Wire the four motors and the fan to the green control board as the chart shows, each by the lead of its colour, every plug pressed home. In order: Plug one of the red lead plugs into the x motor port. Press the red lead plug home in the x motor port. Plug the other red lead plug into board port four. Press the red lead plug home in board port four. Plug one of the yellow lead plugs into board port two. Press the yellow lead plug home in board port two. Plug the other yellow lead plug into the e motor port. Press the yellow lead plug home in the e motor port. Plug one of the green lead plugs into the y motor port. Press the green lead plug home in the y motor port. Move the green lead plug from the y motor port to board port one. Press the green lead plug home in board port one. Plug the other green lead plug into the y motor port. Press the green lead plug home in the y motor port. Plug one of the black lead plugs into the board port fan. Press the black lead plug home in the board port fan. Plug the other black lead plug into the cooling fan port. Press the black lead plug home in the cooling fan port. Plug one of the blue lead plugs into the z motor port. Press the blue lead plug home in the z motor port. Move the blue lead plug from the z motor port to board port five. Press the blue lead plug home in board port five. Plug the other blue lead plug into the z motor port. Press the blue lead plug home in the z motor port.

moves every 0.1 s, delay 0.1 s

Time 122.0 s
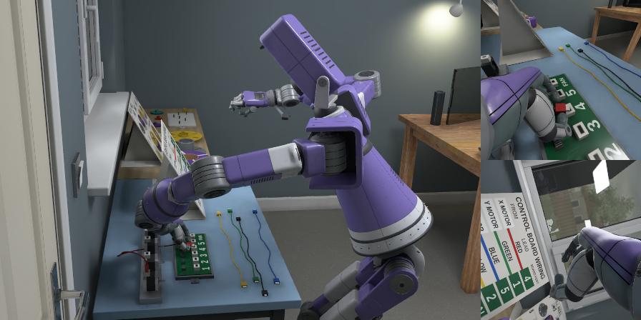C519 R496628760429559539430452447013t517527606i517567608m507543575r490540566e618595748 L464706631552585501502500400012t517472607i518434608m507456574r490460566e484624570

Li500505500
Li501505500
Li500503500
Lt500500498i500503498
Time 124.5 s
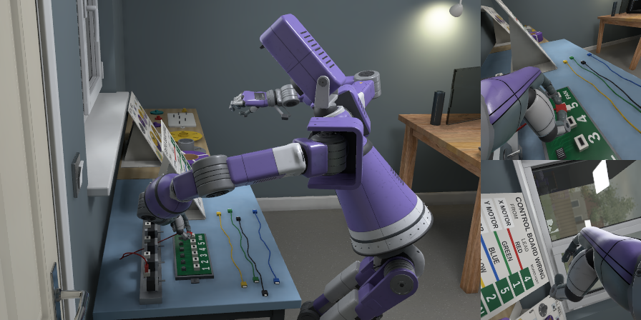C519 R496628760429559539430452447013t517527606i517567608m507543575r490540566e618595748 L464697632546588513506512401005t518468607i518441608m507455563r490458556e486620560

R486510479500495498500 L500493503512493513500
R479515469500492497500 L500494503510493514500
R476518463500491497500 L500494503508493515500
R474519459499490497500 L501493503507494516500
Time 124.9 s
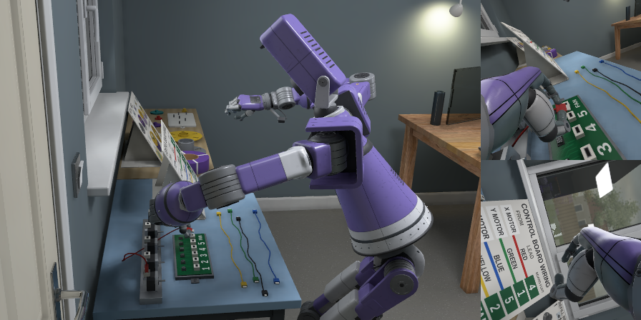C519 R490632752429561535432453443013t517527606i517567608m507543575r490540566e613598751 L463694634527590533512531406005t518468607i518441608m507455563r490458556e492622548

R475519458499490497500 L501494503505494517500
R476519459499491497500 L501495502503494518500
R476519457499491498500 L501495502502494518500
R477519458498491498500 L502495502501495517500
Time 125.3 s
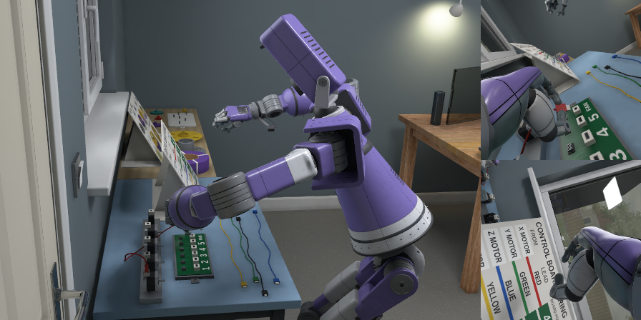C519 R479640735427564524439455434013t517527606i517567608m507543575r490540566e599606757 L462691636502591542511541410005t518468607i518441608m507455563r490458556e498624540

R478519457498491498500 L502496501500495518500
R479519456499490497500 L502496501499494518500
R480518455500490497500 L503496500498493518500
R481518454501490496500 L503497500498493518500
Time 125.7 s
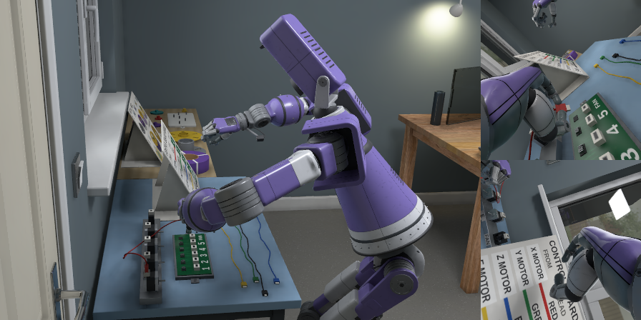C519 R469648717427567513447456428013t517527606i517567608m507543575r490540566e584617759 L462689637476588542507544411005t518468607i518441608m507455563r490458556e502625535

R482517455501490496500 L503498499497493517500
R482517453502489496500 L504498498496493517500
R483517453504489495500e456513487 L504498498496492516500
R485517452506488495500e454509484 L505500498495491516500
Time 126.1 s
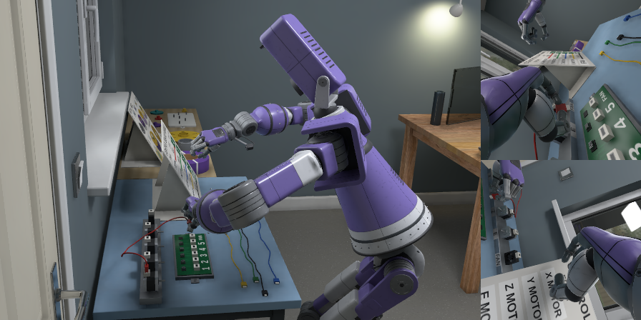C519 R461655698430571503455460420013t517527606i517567608m507543575r490540566e566627757 L462688636450580535505543410005t518468607i518441608m507455563r490458556e505626533

R486517452507488494500e455506482 L506501497493491515500
R488517452507487494500 L506502496491492515500
R489516451508486493500 L506503496490492514500
R490516453509486493500 L506508495489492512500
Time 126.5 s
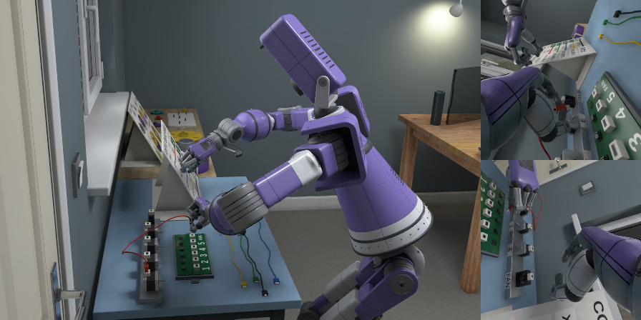C519 R454663677436577498468471410013t517527606i517567608m507543575r490540566e547630750 L464688634430568521508536407005t518468607i518441608m507455563r490458556e504628534

R491516453509485493500 L506512494488492511500
R494516453509485492500 L506519495489493510500e491515517
R495515454509486492500 L504524497491495507500
R497514456508486492500 L502524499
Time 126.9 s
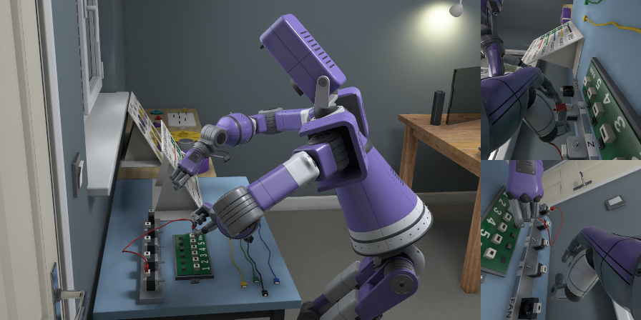C519 R451669660444583496483484403013t517527606i517567608m507543575r490540566e529630737 L465691631419559505512525404005t518468607i518441608m507455563r490458556e501633540

R498514455508486491500 L501521500
R499513459507487491500 L500511500
R500512462505488491500
R500509470503490493500e483499466
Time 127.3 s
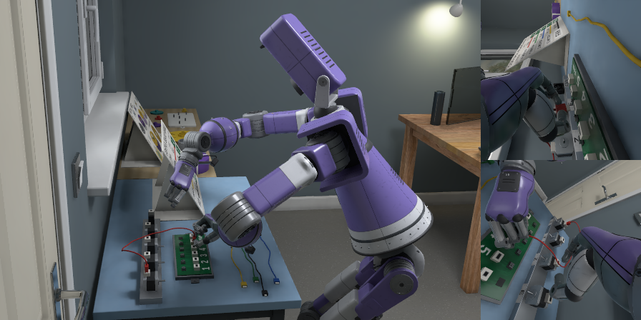C519 R449676640458591496504498400013t517527606i517567608m507543575r490540566e515629721 L466700631417555499514520403005t518468607i518441608m507455563r490458556e500638543

R501506478502493495500
R501503489501497497500
hold
R500500500500500500500
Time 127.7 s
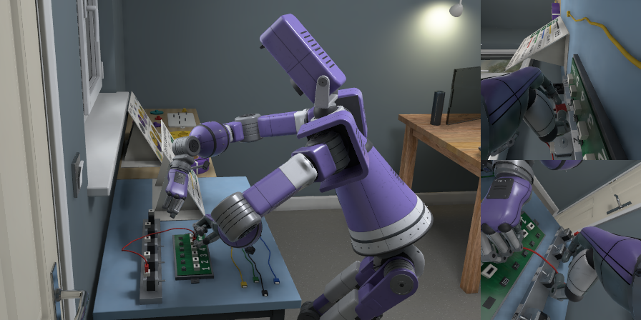C519 R450679630466594495515500401013t517527606i517567608m507543575r490540566e509629710 L466700631417555499514520403005t518468607i518441608m507455563r490458556e500638543

R500500500
Lt499489494i502512493r500499500
L500502500498504502500t500483490i504517489m500500501
L500503501496507503500t500482489i504518488
Lt501481489i504520488
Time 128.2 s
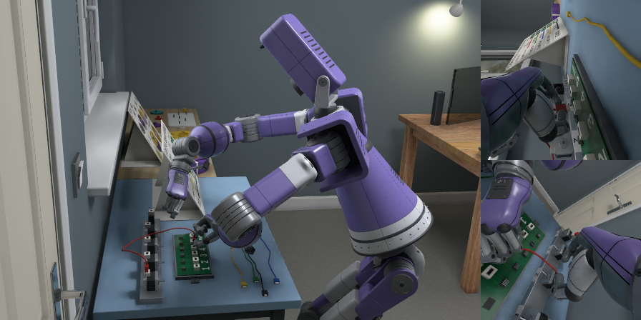C519 R450679630466594495515500401013t517527606i517567608m507543575r490540566e509629710 L466700631416555500512519403005t518467607i518441608m507455563r490457556e501638543

Lm500500499
L500500500i504520487
hold
hold
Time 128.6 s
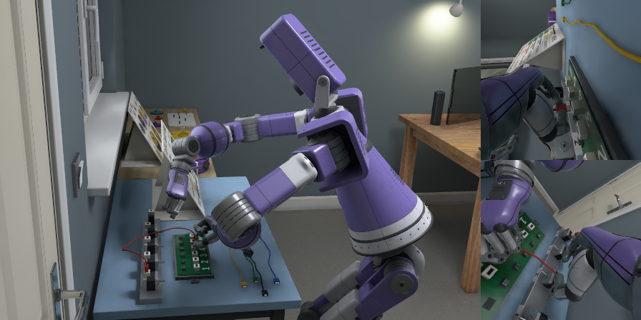C519 R450679630466594495515500401013t517527606i517567608m507543575r490540566e509629710 L466701631415553502508517402005t518468607i519441609m507455563r490457556e501638543

L499500500500500499500
L499500501501499497500
L499501501
L500503501501500499500
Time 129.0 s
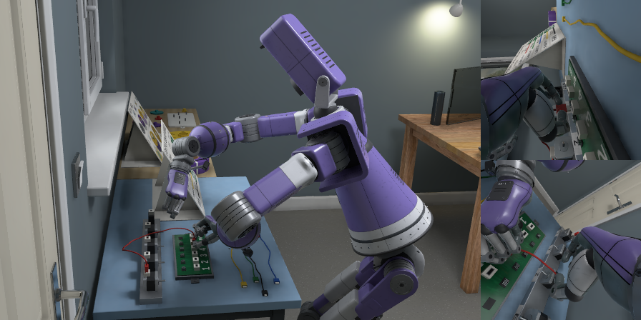C519 R450679630466594495515500401013t517527606i517567608m507543575r490540566e509629710 L466701631416554502509517402005t518468607i519441609m507455562r490457556e500637543

hold
L500503500
hold
L500503500
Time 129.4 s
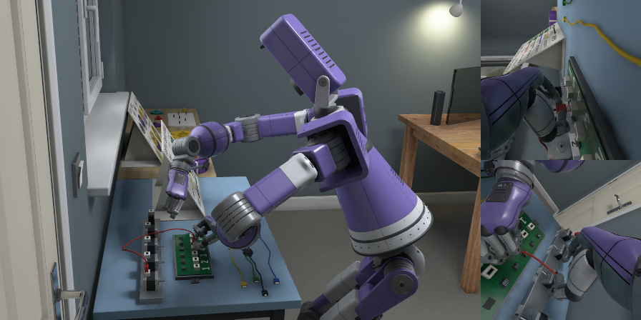C519 R450679630466594495515500401013t517527606i517567608m507543575r490540566e509629710 L466702631417555503509518402005t518468607i519441609m507455562r490457556e501638543

hold
hold
hold
L500501499
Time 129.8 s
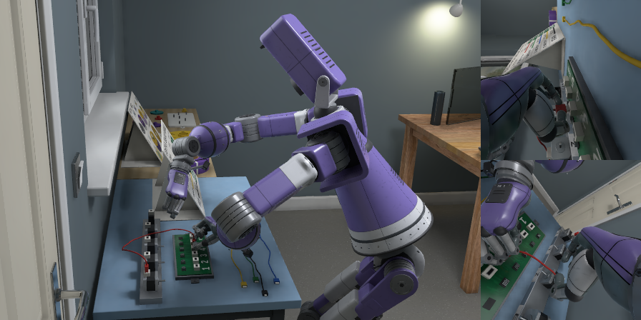C519 R450679630466594495515500401013t517527606i517567608m507543575r490540566e509629710 L466702631417555503509518402005t517467607i519441609m507455562r490457556e501638543

hold
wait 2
L500500499
L500502499e498498502
L500504500
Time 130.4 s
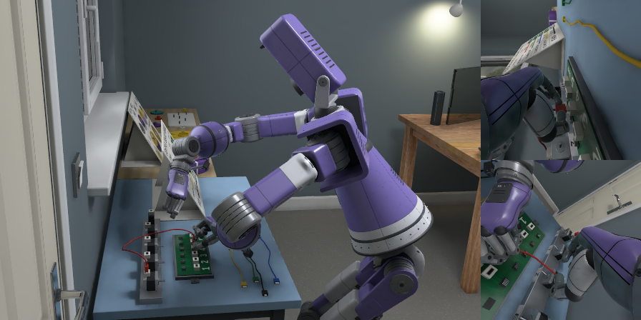C519 R450679630466594495515500401013t517527606i517567608m507543575r490540566e509629710 L466702631417555503509518402004t517467607i519441609m507455562r490457556e501638543

L500505500
L500506500
L500507501
L500507501
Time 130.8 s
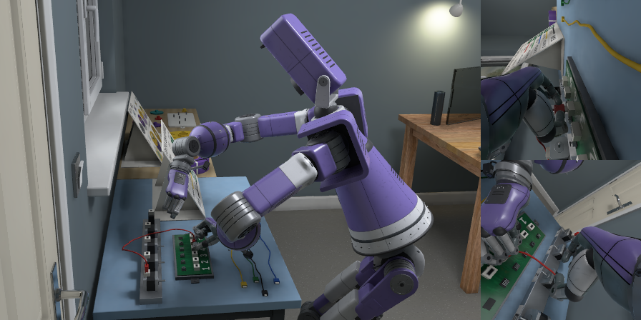C519 R450679630466594495515500401013t517527606i517567608m507543575r490540566e509629710 L466703631416555503509518402004t515467606i519441609m507455562r490457556e500638543

hold
hold
Lt507482490
hold
hold
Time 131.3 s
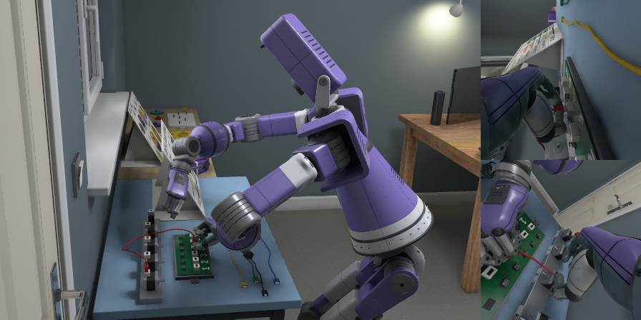C519 R450679630466594495515500401013t517527606i517567608m507543575r490540566e509629710 L466704631416555503509518402004t513467606i518441609m507455562r490457556e500639544

L500506500504500500500t507480488i504521484
L500506500507500501500
L500505500506500501500
hold
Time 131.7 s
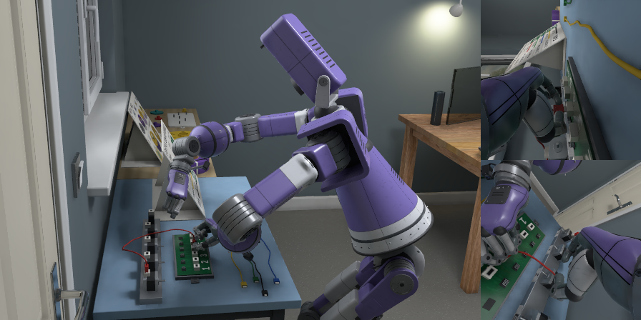C519 R450679630466594495515500401013t517527606i517567608m507543575r490540566e509629710 L466704631416554505509523403004t514467606i519441609m507455562r490457556e501640543

L500505501497501499500
L500505502492501498500
L500506502490500498500
L500506502491500498500t508479488
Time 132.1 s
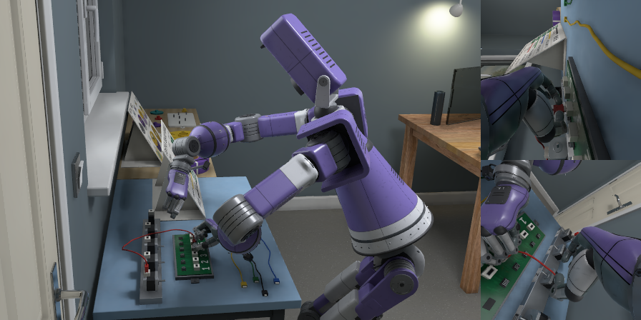C519 R450679630466594495515500401013t517527606i517567608m507543575r490540566e509629710 L466704631416554504508520402004t514467606i519441609m507455562r490457556e501639543

L500506501496500498500
L500505500502500499500
L500505500504500500500
L500506500503500500500
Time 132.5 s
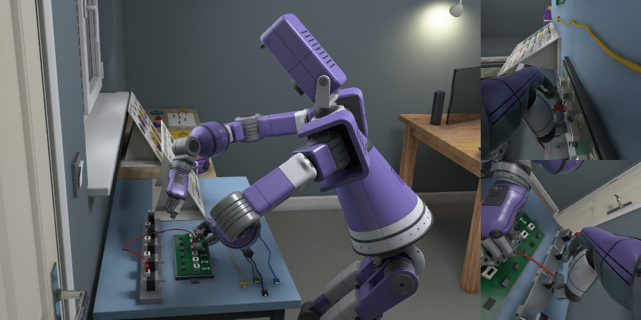C519 R450679630466594495515500401013t517527606i517567608m507543575r490540566e509629710 L466704631417555501509515402004t514467606i519441609m507455562r490457556e500639544

L500505500502501500500
hold
hold
R499511499501500497500 L500503500t509481490i504520485
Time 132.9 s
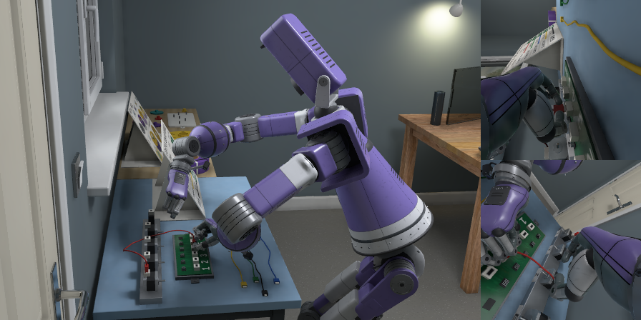C519 R450679630466594495515500401013t517527606i517567608m507543575r490540566e509629710 L466704631416555503509518402004t514467606i519441609m507455562r490457556e501639543

R499522496501500495500 L500502500t508484492i503518488
R500529494501500494500 L499501500t508486493i503516489
R500527495501500495500 Lt506486493i503514490
R500523498501500496500 Lt505487494i503513492
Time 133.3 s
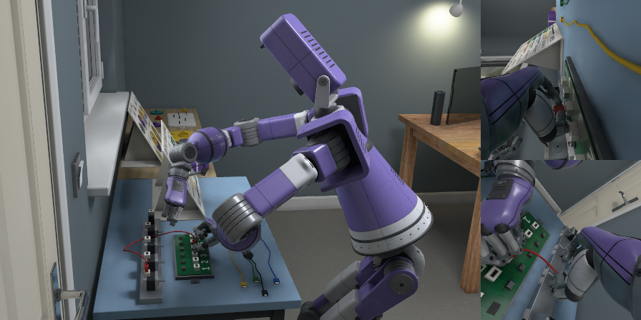C519 R450685629471595496515500401013t517527606i517567608m507543575r490540566e509633705 L466704631417555503509518402005t517468607i518441609m507455562r490457556e501639543

R500518499 L500502502t503488494i503512493
R500512500 Lt502489495i502511494
R500508500 Li500512493
hold
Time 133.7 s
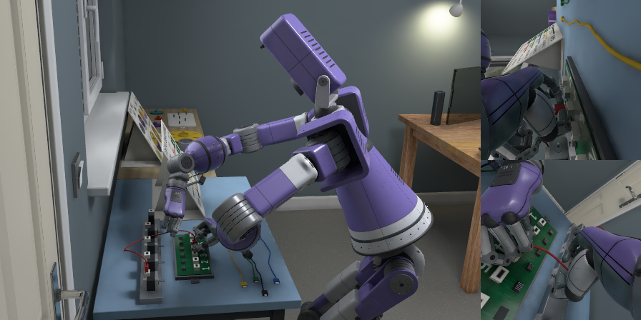C519 R450694628475597496515500401013t517527606i517567608m507543575r490540566e509637702 L466703631416555503509518402005t519468607i522442608m507455562r490457556e501639543

Li501511493
hold
Li501510494
Rt500502500i500497500 Lt503490496
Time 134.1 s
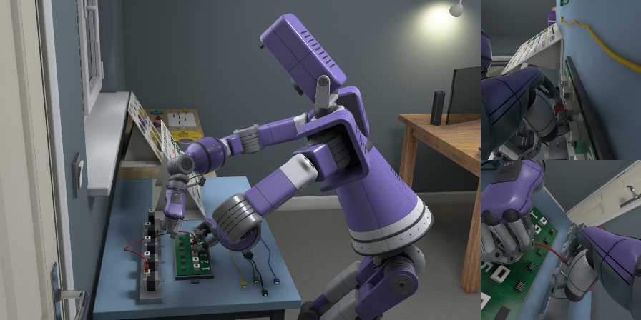C519 R450695628475597496515500401013t517527606i517567608m507543575r490540566e509637702 L466704631417555503509518402005t519468607i519442608m507455562r490457556e501639543

Rt500504500i501495500
Rt500504500
Rt500503500i501495500
Rt500502500i500495500
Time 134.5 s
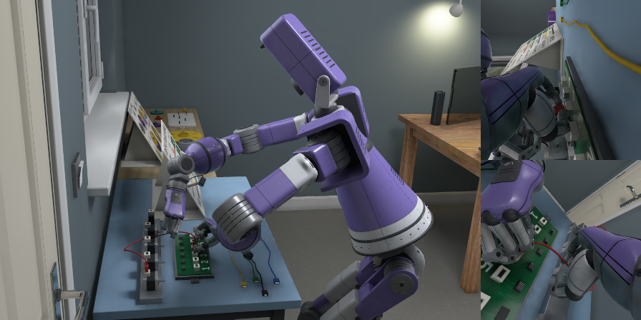C519 R450695628475597496515500401009t517529606i518564608m507543575r490540566e509637702 L466704631417555503508518402005t519468607i519442608m507455562r490457556e501639543

Rt500502500i500495500
Rt500503500i500495500
Rt500503500i501495500
Rt500503500i501495500
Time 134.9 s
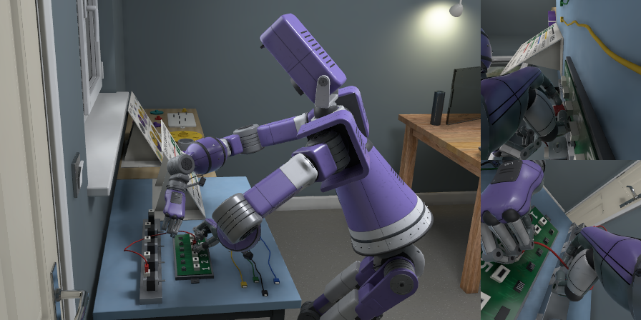C519 R450695628475597496515500401002t517533606i518557608m507543575r490540566e509637702 L466704631417555503508518402005t519468607i519442608m507455562r490457556e501639543

R500501500t500503500i501495500
Rt500503500i500495499
Rt500504500i500495499
hold
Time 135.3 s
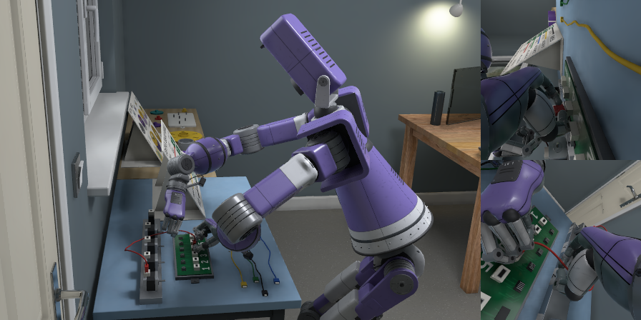C519 R450695628475597496515500401000t517536607i519551608m507543575r490540566e509637702 L466704631417555503508518402005t519468607i519442608m507455562r490457556e501639543

Rt500505500
Rt500505500
Rt500506499
Rt501506498
Rt501507498
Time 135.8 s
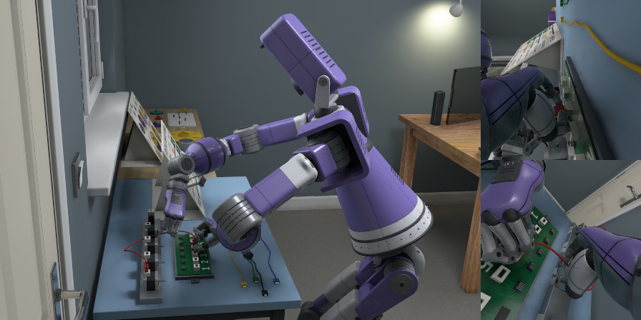C519 R450695628475597496515500401000t517540608i519551609m507543575r490540566e509637702 L466704631417555503508518402005t519468607i519442608m507455562r490457556e501639543

R499500501
R499496501
R501492501t501504497i501496497m500500499
R506486502t501506495i501493495m500500497r500500497
R513481504500500498500t502508494i502492494e499487515 Lt502490495
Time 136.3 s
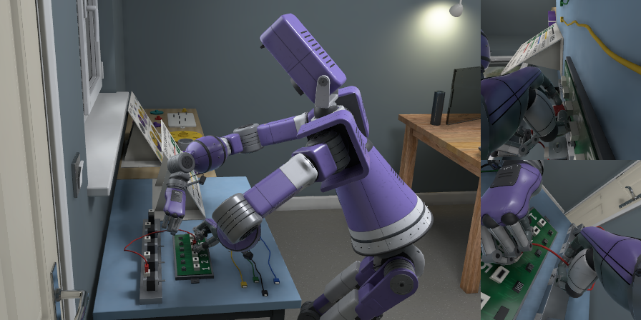C519 R450694628475597496515500401000t517541608i519552609m507543575r490540566e509637702 L466704631417555503508518402005t519468607i519442608m507455562r490457556e501639543

R520478505501500496500m500500497r500500497
R523479505501500496500m500500497r500500497
R516487504500500497500m500500497
Rm500500497r500500497
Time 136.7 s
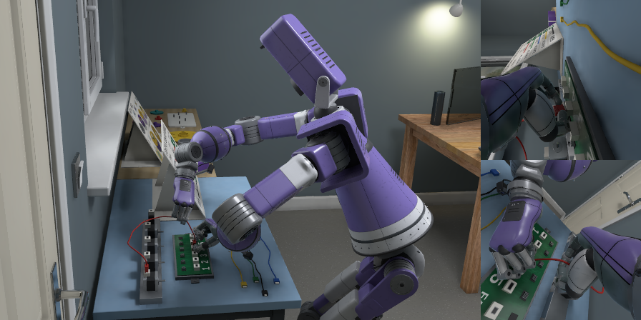C519 R459684630478598497515501401000t517541607i519551608m507543570r490540562e510631709 L466704631417555503508518402005t519468607i519442608m507455562r490457556e501639543

R500501500500500499500m500500497r500501497
Rm500500497
Rm500500497r500501497
Rm500500497r500501498
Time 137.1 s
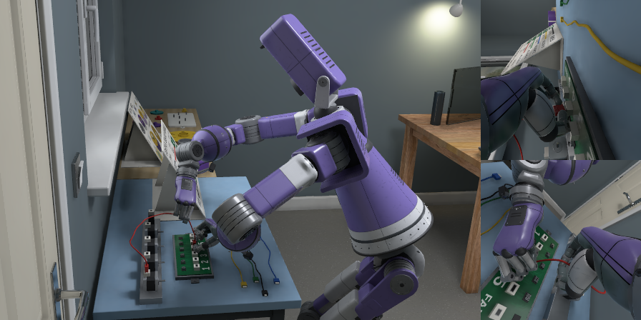C519 R459684630479598497514500401000t517541607i519551608m507543566r490541558e510631710 L466704631417555503508518402005t519468607i519442608m507455562r490457556e501639543

Rr500501498
R500500500m500501498r500501499
Rr500501499
Rm500501499
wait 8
Lt501489495i501509495
hold
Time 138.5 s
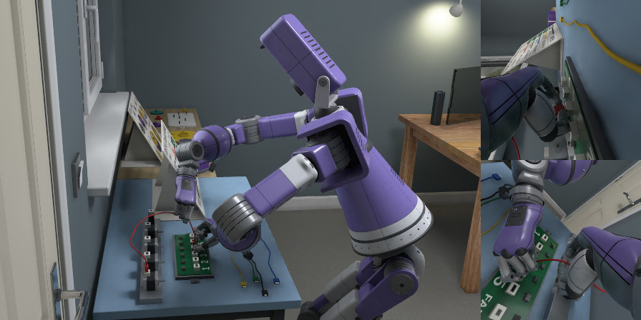C519 R460684630480598497514500401000t517541607i519551608m507545563r490543556e510631710 L466704631417555503508518402005t519468607i519442608m507455562r490457556e501639543

hold
hold
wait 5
L499501500t501494497i501506497
Lt500499500i500501500e497498502
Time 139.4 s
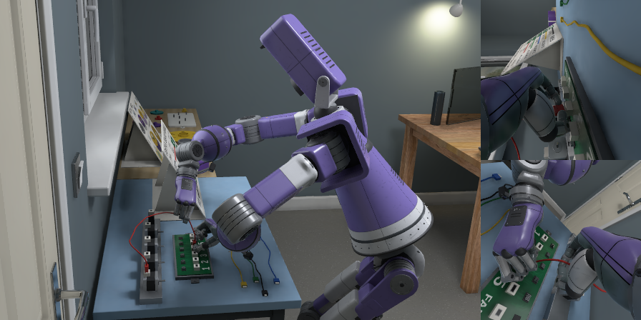C519 R460684630480598497514500401000t517541607i519551608m507545563r490543556e510631710 L466704631417555503508518402005t519468607i518441608m507455562r490457556e501639543

Lt500501500i500499500
Lt500502500i500499500
L500500500t500503501i500498500
Lt500504501i499497500
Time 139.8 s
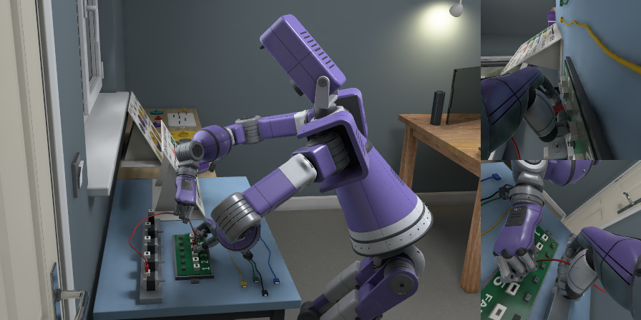C519 R459684630480598497514500401000t517541607i519551608m507545563r490543556e510631710 L466704631417555503508518402007t518469607i518440608m507455562r490457556e500639543

L500500500t500505501i499496500
L499499500
L499495500501500500500t501503499i500499500
L498489500502500501500
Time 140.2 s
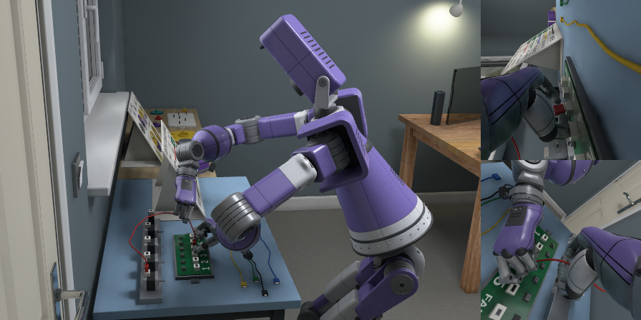C519 R459684630480598497514500401000t517541607i519551608m507545563r490543556e510631710 L466704631417555503508518402014t518474608i517436608m507455562r490457556e500639543

L497486500502500501500t500499499i500499500m500501503r500501503
L496487500502500501500t499497500m500502507r500502506
L498492500m500501509r500503507
Lt499498500m500501507r500501505
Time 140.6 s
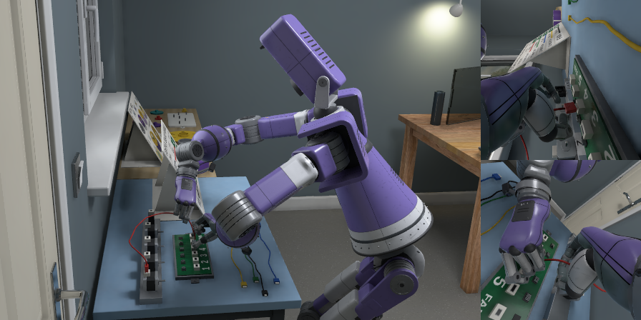C519 R459684630480598497514500401000t517541607i519551608m507545563r490543556e510631710 L465699631416554505508521403013t518473607i517435608m507457567r490459560e501637541

Lm499500505r500500504
L500500500i500500499r500500503
hold
hold
hold
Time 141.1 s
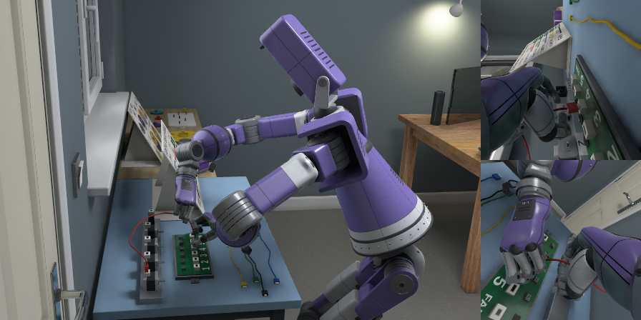C519 R459684630480598497514500401000t517541607i519551608m507545563r490543556e510631710 L465698631416554505508521403011t518472607i518435607m506457574r490460566e501636541

hold
L502500497t500495499i500505500
L504500495
hold
L501500498t500498500i501505500
Li501505500
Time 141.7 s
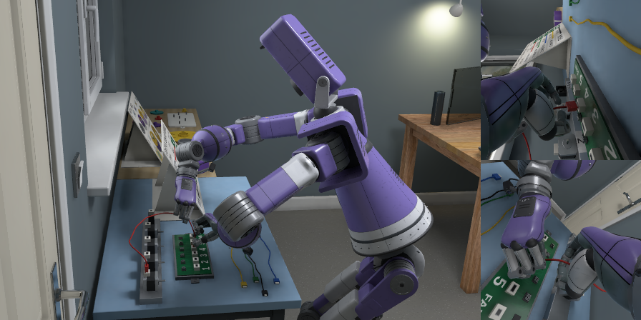C519 R459684630480598497514500401000t517541607i519551608m507545563r490543556e510631710 L466698630416554505508521403005t518467606i518439608m506457573r490460566e502636540

L500500500t500498500i501505500
L500501502t500497500i500505500
L499503503t500497500i500505500
L498503503t500497500i500505500
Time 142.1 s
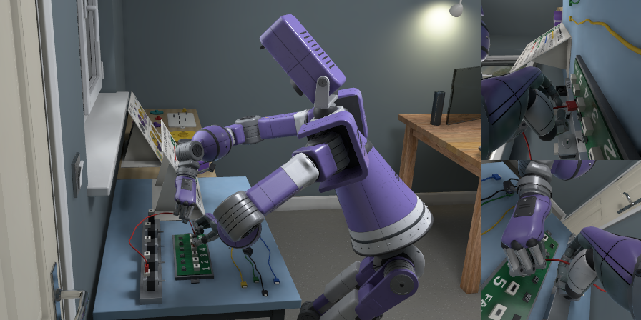C519 R459684630480598497514500401000t517541607i519551608m507545563r490543556e510631710 L466698630416554505508521403000t518465606i519444608m506457574r490460566e502636540

L498503503t500497500i501505499m500499501
L499505502t500497500i501505498
L500507501t500496500i501505498
L500509500500500499500t500496500i500501499
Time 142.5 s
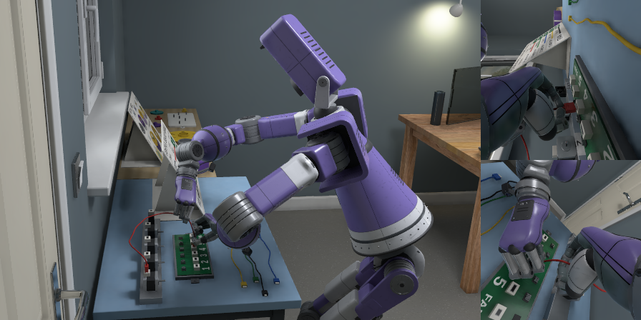C519 R460684630480598497514500401000t517541607i519551608m507545563r490543556e510631710 L465699631416554505508521403000t517462606i519448608m506457574r490460566e501637541

L501511499t501499499i501503498
L501513499t502497498i501506497m500500498r500500498
L501511499t502495497i501509496m500500497r500500497e498503505
L502512499m500500497
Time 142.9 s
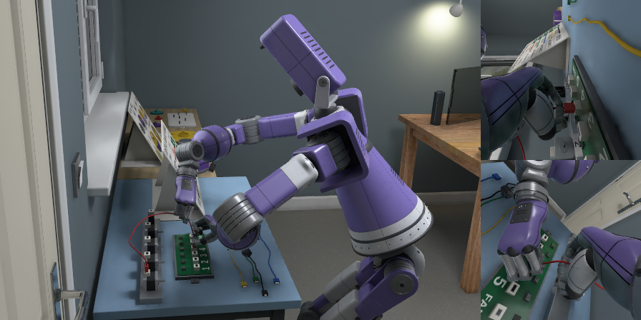C519 R460684630480598497514500401000t517541607i519551608m507545563r490543556e510631710 L465700631416554505508522403000t516461606i519447608m506456574r490460566e501638542

Lm500500497r500500497
Lm500500497r500500497
Lm500500497
Lm500500497r500500497
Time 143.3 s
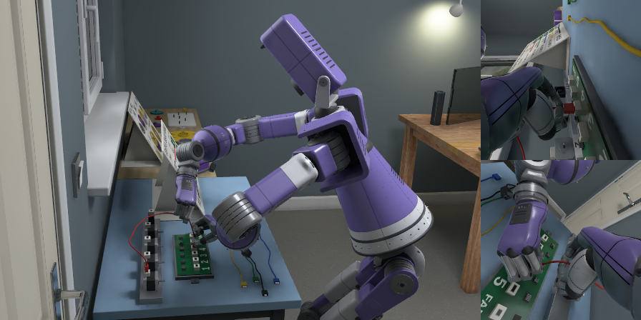C519 R460684630479598497514500401000t517541607i519551608m507545563r490543556e510631710 L465700632416553505508522403000t516460605i519447607m506456570r490460562e501638542

Lm500500497
Lm500500497r500499497
Lm500500497
Lm500500497
Lm500499498r500499499
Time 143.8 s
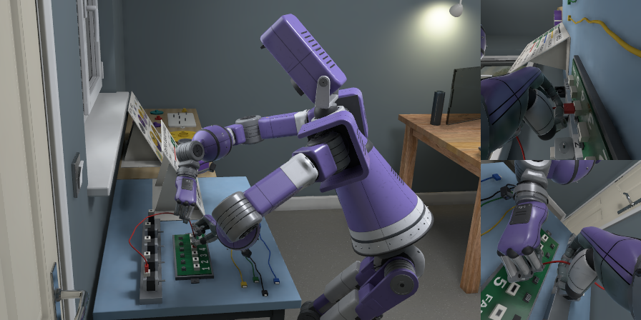C519 R460684630479598497514500401000t517541607i519551608m507545563r490543556e510631710 L465700632416553505508522403000t516460605i519447608m506456565r490459557e501638542

Lm500499498
Lr499499499
Lr499499499
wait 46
R490505502500500501500 L501506499t502496498i501507497m500500501
R482510504499499502500 L500502500t502501500i500500499m500500502r501501503
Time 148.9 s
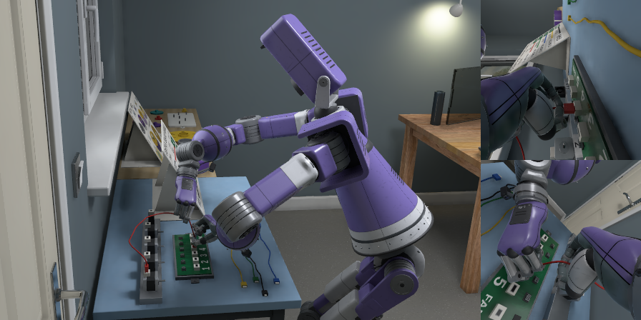C519 R459684630479598497515500401000t517541607i519551608m507545563r490543556e510631710 L465700632416554505508522403000t516460605i519447608m506455562r489457556e501638542

R481515505499499502500 L499501501t501508502i499491500m500501507r501501505
R484517505500500502500 Lt501512502i498486500r501503507
R489516505500501503500 Lt501512502i498486500r500502507
R493514503500500503500 L501502499t502511502i499493500m500500502r500501505
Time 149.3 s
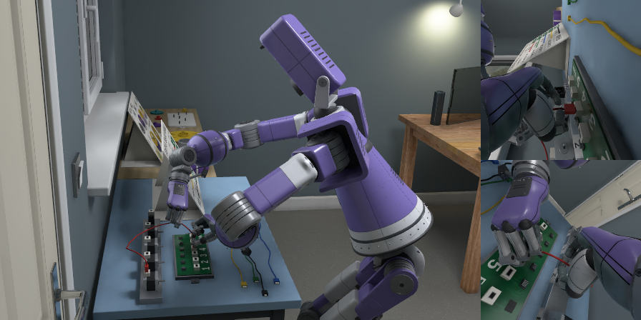C519 R452690632477597497515500401000t517541607i519551608m507545563r490543556e510634707 L465700632416555505508521403006t516468606i518437608m506456569r490460562e500637542

R496509502 L504500500t503509501m500500505
R498503500 L509497501
L514492503t500499499r500500501
L517492503t499496499m500500501
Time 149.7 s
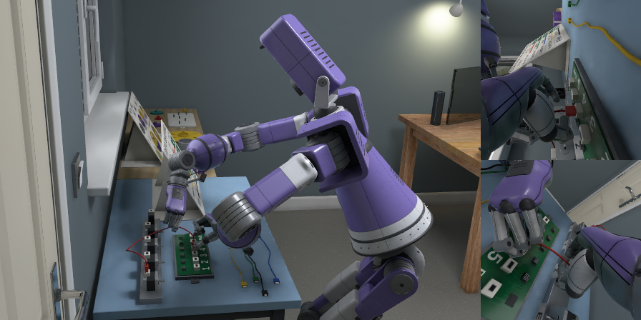C519 R450693633475597496515500401000t517541607i519551608m507545563r490543556e510637706 L467699632416555505508521403018t518477607i517433608m506456574r490460566e501638542

L512495502
hold
hold
hold
hold
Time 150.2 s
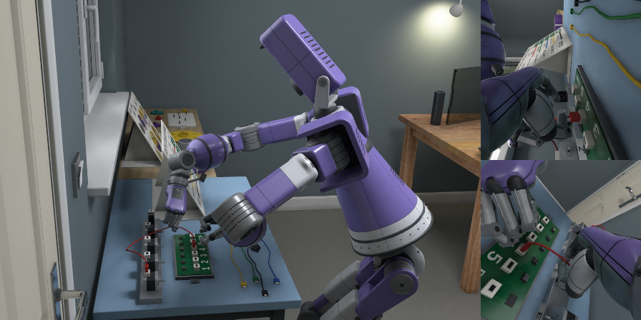C519 R450693633474597497515500401000t517541607i519551608m507545563r490543556e510636706 L471697633416554505508521403014t517473606i517433608m506456574r490460566e501638542

hold
hold
hold
L500500500
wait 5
L503491489498503499500
R499501500t501502498i501499498m500500502r500499503 L505481477495506498500e512470473
Rt500492499i499509499m499499507r500499505 L504474465493507496500
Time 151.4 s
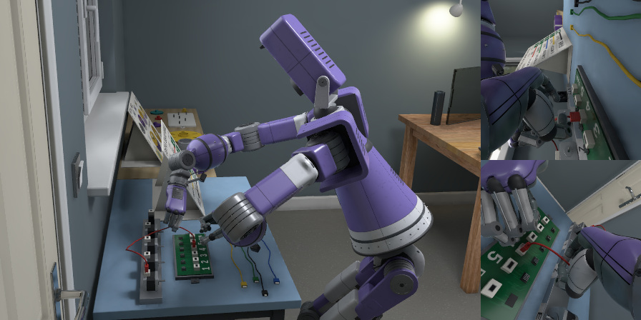C519 R450693633475597496515500401000t517541607i519551608m507545563r490543556e510636706 L471696631417555505507520402014t517473606i517433608m506456574r490460566e502637540

Rt500487500i498515500m499498509r500497508 L501473458493505494500
Rt500487501i498514501m500499509r500498507 L495472454496501493500e550467456
R500497500m500500502r500499505 L489472455500497492500
R500486501499501500500t500496500m500501502r500500503 L484471456505493493500
